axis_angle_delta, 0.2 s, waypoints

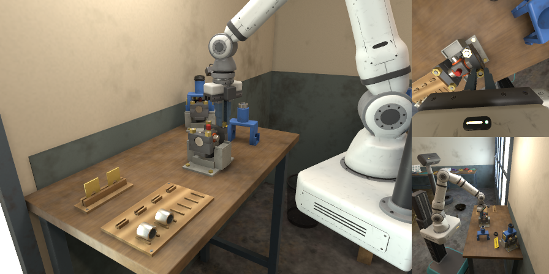R 412 244 136, 0 0 -100, -6 -100 0, 16. Base. Camera -253 770 407, 77 -53 -36, -57 -82 -2

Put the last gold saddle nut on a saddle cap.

position: 0.0 -0.1 -0.1; rotation: 0.00 0.01 -1.00 28.9; gripper: 0.0
base: 0.0 0.0 0.0
